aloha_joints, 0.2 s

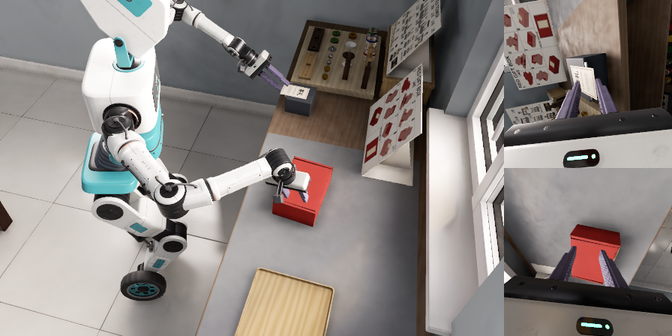R joints 89 61 -81 80 -83 75 -45, 585 -360 156, 31 26 -91, -87 47 -16, 52. L joints 93 65 -114 97 -120 16 -57, 638 301 92, 75 -32 -58, -53 22 -82, 33. Torso joints 288. Base. Camera 346 -1273 1298, 7 67 -74, 100 -9 2
[1.622, 1.138, -1.995, 1.699, -2.102, 0.274, -0.987, 0.26, 1.552, 1.069, -1.416, 1.397, -1.448, 1.316, -0.786, 0.41, 0.288, 0.000, 0.000, 0.000]

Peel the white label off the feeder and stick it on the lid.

[1.621, 1.135, -1.994, 1.696, -2.100, 0.273, -0.988, 0.03, 1.550, 1.067, -1.416, 1.392, -1.447, 1.315, -0.789, 0.41, 0.288, 0.000, 0.000, 0.001]
